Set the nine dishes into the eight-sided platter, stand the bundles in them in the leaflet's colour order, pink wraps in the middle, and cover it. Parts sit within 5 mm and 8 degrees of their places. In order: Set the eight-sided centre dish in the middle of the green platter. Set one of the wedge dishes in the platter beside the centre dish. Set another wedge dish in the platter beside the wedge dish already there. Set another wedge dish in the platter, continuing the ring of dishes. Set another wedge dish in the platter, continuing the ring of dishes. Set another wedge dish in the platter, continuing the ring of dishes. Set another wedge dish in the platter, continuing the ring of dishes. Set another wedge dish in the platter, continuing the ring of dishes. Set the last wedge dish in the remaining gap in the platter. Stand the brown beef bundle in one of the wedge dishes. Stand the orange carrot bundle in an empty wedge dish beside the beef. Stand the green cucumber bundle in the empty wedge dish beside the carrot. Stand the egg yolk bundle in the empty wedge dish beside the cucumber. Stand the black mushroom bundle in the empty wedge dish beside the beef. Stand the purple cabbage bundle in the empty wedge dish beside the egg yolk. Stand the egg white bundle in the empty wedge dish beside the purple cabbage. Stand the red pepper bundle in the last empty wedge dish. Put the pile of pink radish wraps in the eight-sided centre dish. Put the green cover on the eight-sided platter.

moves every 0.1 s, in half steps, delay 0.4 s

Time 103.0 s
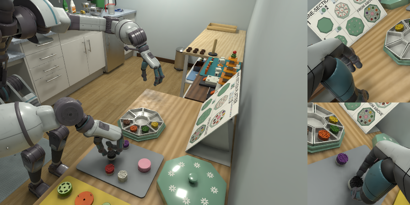C533 R465646384502600500599498512017t521531653i523582655m509554586e339594322 L501627505500600500416500554059t521482653i533402654m509402654e423578620

R519498619
R517500620
R515500620
R515500620
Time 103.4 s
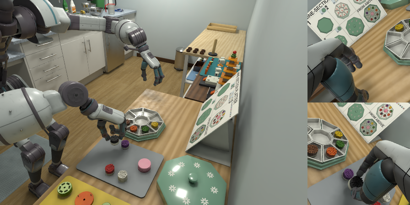C533 R467637398502600501599498512017t521531653i523582655m509554584e348594325 L501627505500600500416500554059t521482653i533402654m509402654e423578620

R518500617
R516502605
R512506589
R507514559499498498500
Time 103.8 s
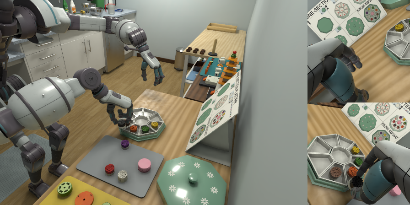C533 R471637424501600500599499512017t521531653i523582655m509554584e366599336 L501627505500600500416500554059t521482653i533402654m509402654e423578620

R503522531
R502516510
hold
hold
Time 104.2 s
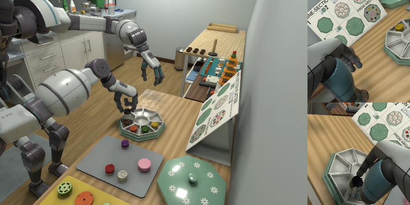C533 R474638446501600500599499512017t521531653i523582655m509554584e381603349 L501627505500600500416500554059t521482653i533402654m509402654e423578620

hold
R498512501
R497524499
R497530499501502502500t501505499m500501499
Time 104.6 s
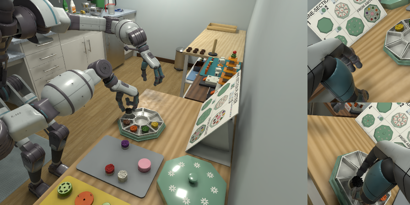C533 R475641450502600500599498513017t521531653i523582655m509554584e383605352 L501627505500600500416500554059t521482653i533402654m509402654e423578620

R500526500
R500516500500500500500
R500506500
hold
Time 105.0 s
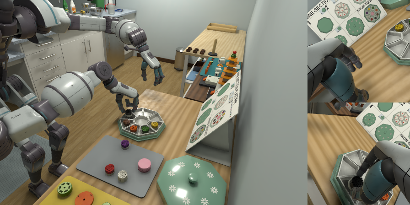C533 R475644450502600500599498513017t521531653i523582655m509554584e382606352 L501627505500600500416500554059t521482653i533402654m509402654e423578620

hold
Rt500502500i500498500
R500502500t499500500i500499500
Rt500499500i500501500
hold
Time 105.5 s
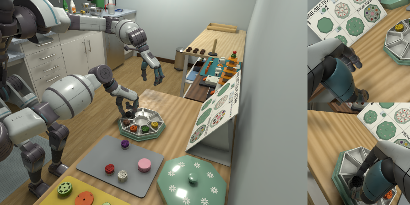C533 R475647450502600500599498512017t522531653i523582655m509555583e381608352 L501627505500600500416500554059t521482653i533402654m509402654e423578620

Rt501499500i500501500
R502496499i500501500
R502478499t500498500i499502500
R501460491t500499500i500501500
R501464457t499496500i499505500m500500503
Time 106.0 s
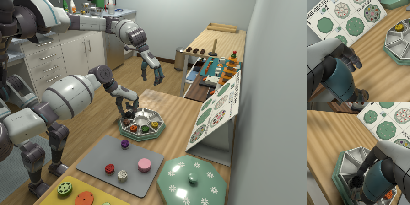C533 R475647450502600500599498512020t522529653i523584655m509555583e381608352 L501627505500600500416500554059t521482653i533402654m509402654e423578620

R501480416i499506500m500498505
R503490388t500497500m500500507e439482440
R503492377t500499500m500500506
R503496377m500500503
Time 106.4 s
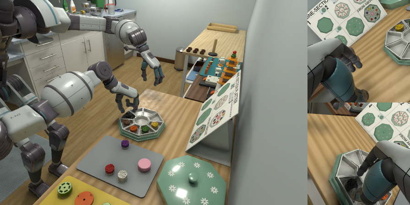C533 R475641449502600500599498512022t522528653i523585655m509555583e382605352 L501627505500600500416500554059t521482653i533402654m509402654e423578620

R506496380m500500503
R504500392
R504502409
R503512439
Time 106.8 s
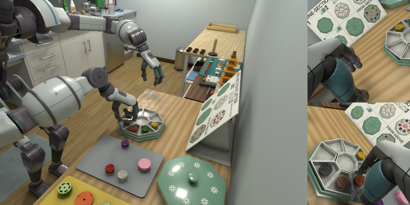C533 R475639425502600500599498512027t521525653i522591655m509554590e371601340 L501627505500600500416500554059t521482653i533402654m509402654e423578620

R501520468
R500516489
hold
hold
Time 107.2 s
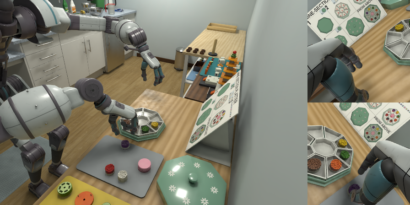C533 R476639403502600500599498512028t521525653i522591655m509554592e359596331 L501626505500600500416500554059t521482653i533402654m509402654e423578620

hold
R498516501
R500532500t500502500i500497500
R501540502t500505500i501493500
R501534502
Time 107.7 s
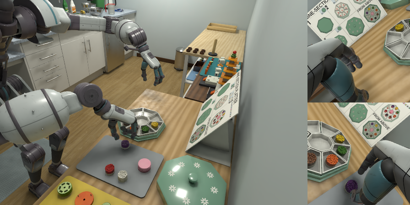C533 R476642401502600500599498512028t521525653i522591655m509554592e356596329 L501627505500600500416500554059t521482653i533402654m509402654e423578620

R498520501t500504500i501493500
Rt500504500i501494500
R500500500i501494500
Rt500501500i500497499
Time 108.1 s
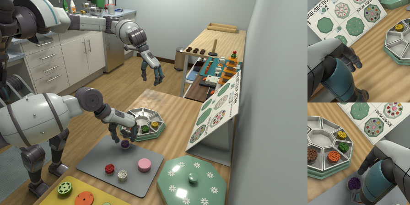C533 R476647401501600500599499512024t521527653i522589655m509554592e356599330 L501627505500600500416500554059t521482653i533402654m509402654e423578620

Rt500504499i500495498m500500497
Rm500499496
Rt501507499i501494499
Rm500500496
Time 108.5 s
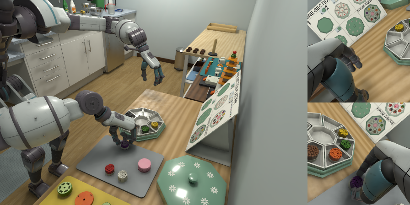C533 R476650401502600500599498512018t521530653i523583656m509554592e355600330 L501626505500600500416500554059t521482653i533402654m509402654e423578620

R500496500
R500478500t500505499m500500496
R503460503
R513446518m500501497
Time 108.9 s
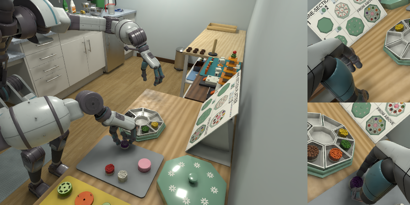C533 R476650401502600500599498512017t521530653i523582655m509554589e355600331 L501627505500600500416500554059t521482653i533402654m509402654e423578620

R527444539
R549460567
R565482589
R571498599
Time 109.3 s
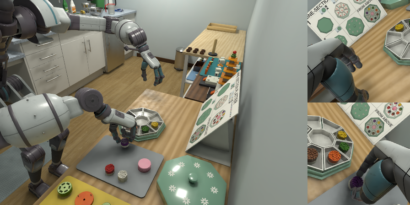C533 R476645402502600500599498512017t521530653i523582655m509554585e356598330 L501627505500600500416500554059t521482653i533402654m509402654e423578620

R574500600
R572500601
R570500600
R564502591
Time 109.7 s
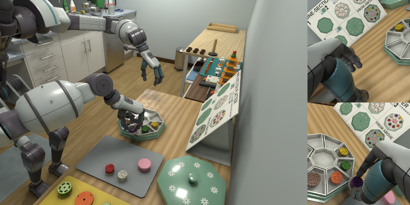C533 R488637417501600500599499512018t521530653i523581655m509555583e375597341 L501627505500600500416500554059t521482653i533402654m509402654e423578620

R555506578
R536516551
R521522526
R507518508
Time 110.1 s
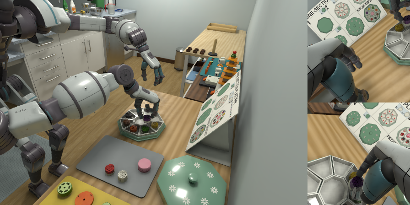C533 R501637436501600500599499512018t521530653i523581655m509555583e389597354 L501627505500600500416500554059t521482653i533402654m509402654e423578620

hold
hold
hold
R502512499e497512503
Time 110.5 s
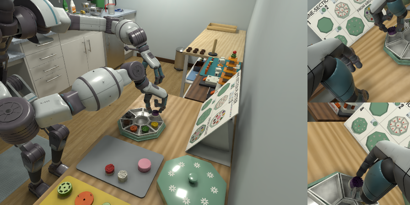C533 R510640448501600500599499512018t521530653i523581655m509555583e398598366 L501627505500600500416500554059t521482653i533402654m509402654e423578620

R502524499e496518506
R500530500
R500524500t501506499i500495499
R500514500
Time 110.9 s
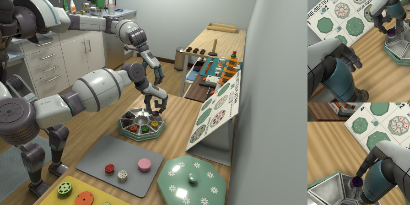C533 R510641448502600500599498512018t521530653i523581655m509555583e398599366 L501627505500600500416500554059t521482653i533402654m509402654e423578620

R501504502
hold
hold
R500502500t501504499i501496499
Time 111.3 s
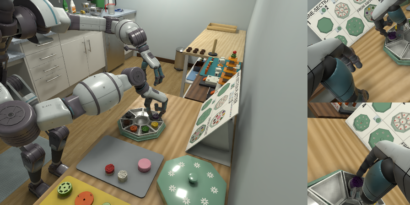C533 R510647448501600500599499512018t521530653i523582655m509555583e397602367 L501627505500600500416500554059t521482653i533402654m509402654e423578620

Rt500501500i500499500
Rt500499500i500501500
hold
Rt500499500i500501500
R499498498t500499500i500501500
R499478498t500497500i499503500
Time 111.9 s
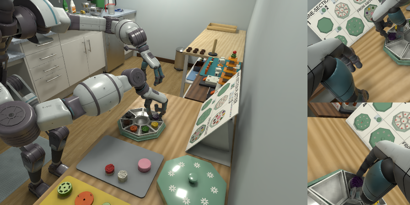C533 R510647448502600500599498512018t522530653i523582655m509555583e397602367 L501627505500600500416500554059t521482653i533402654m509402654e423578620

R496460491t500499500i500501500
R486462456t500496500i499506500m500500503
R471480417t500496500i499506500
R462492388t500497500
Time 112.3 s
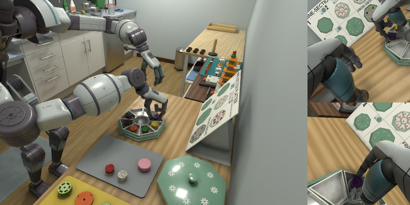C533 R510647448502600500599498512020t522529653i523584655m509555583e397602367 L501627505500600500416500554059t521482653i533402654m509402654e423578620

R457498379t500499500m500500503e428498422
R457498379i500501499e425498426
R458498381t500501500m500500503
R459498381m500500503
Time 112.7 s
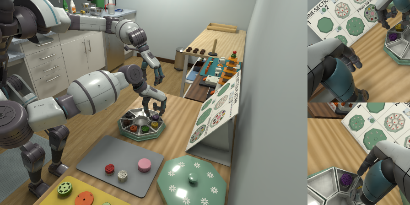C533 R507640439502600500599498512027t521525653i522589655m509555585e393598359 L501627505500600500416500554059t521482653i533402654m509402654e423578620

R459498381m500499505 L500500500
R458498381
R458498381
R458498381
